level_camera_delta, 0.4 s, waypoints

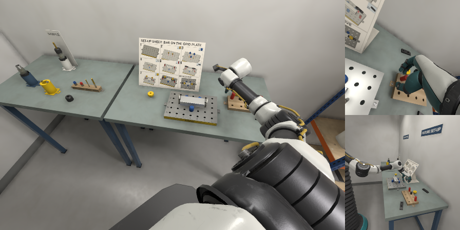R 313 564 661, 0 100 -1, 34 1 94, 33, tips 15 23 124, 24 70 125, 7 71 125, -10 40 66, -21 39 59. Base. Head -35 50. Camera 679, 0 77 64, 100 0 0

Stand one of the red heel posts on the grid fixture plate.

R561520516500505500501t500499500i500501500m500501500r500500500l500500500 B500500500
